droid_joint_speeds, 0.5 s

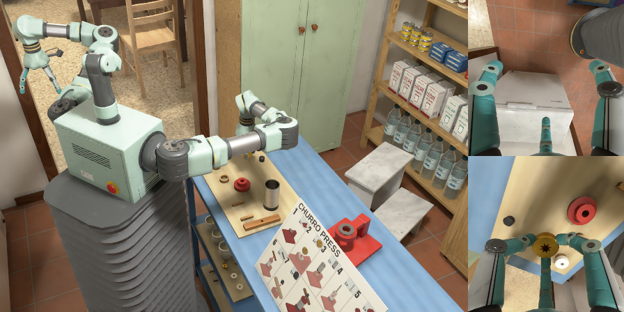R joints 86 37 -98 97 -124 96 66, 516 -189 112, 0 0 -100, -82 57 0, 36, tips 0 -27 145, 22 13 145, -22 12 145. L joints 106 15 69 111 26 125 96, 223 563 348, 0 0 -100, 0 -100 0, 142, tips 0 82 147, 71 -41 147, -71 -41 147. Torso joints 448. Base. Camera -704 -867 1246, 66 40 -64, 51 -86 -1

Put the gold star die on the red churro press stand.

[0.17, 0.53, -0.10, 0.06, 0.11, -0.01, -0.82, 0.85, 0.000, 0.000, 0.000, 0.000, 0.000, 0.000, 0.000, 0.000, 0.000, 0.00, 0.00, 0.00, 0.00, 0.00, 0.00, 0.00, 0.00, 0.000, 0.000, 0.000, 0.000, 0.000, 0.000, 0.000, 0.000, 0.000, 0.000, 0.000, 0.000, 0.000]
